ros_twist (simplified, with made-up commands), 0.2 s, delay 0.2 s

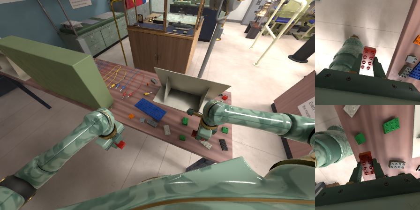R 283 -271 94, 0 0 -100, 78 -62 0, 30. L 336 134 94, -1 0 -100, 75 -66 -1, 30. Base. Camera 123 -17 614, 60 -14 -79, -23 -97 0

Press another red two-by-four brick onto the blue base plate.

right_twist: {linear: {x: 0.000, y: 0.000, z: 0.000}, angular: {x: 0.00, y: 0.00, z: 0.00}}
right_gripper: {position: 0.020}
left_twist: {linear: {x: 0.000, y: 0.000, z: 0.000}, angular: {x: 0.00, y: 0.00, z: 0.00}}
left_gripper: {position: 0.000}
cmd_vel: {linear: {x: 0.139, y: 0.053}, angular: {z: -0.15}}
